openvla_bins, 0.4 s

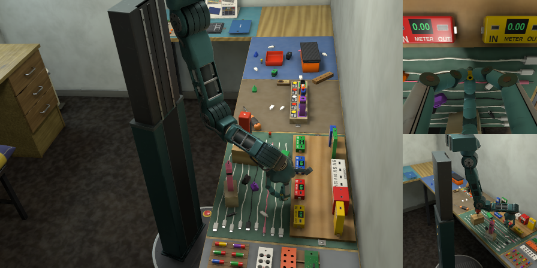R 278 214 1468, 10 79 60, -66 51 -56, 5, tips 0 -12 151, 11 6 152, -7 4 151. Base. Camera 1148, -10 -79 -61

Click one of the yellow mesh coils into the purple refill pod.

147 70 161 129 123 124 0 128 128 128 128 128 128 128 128 128 128 128 128
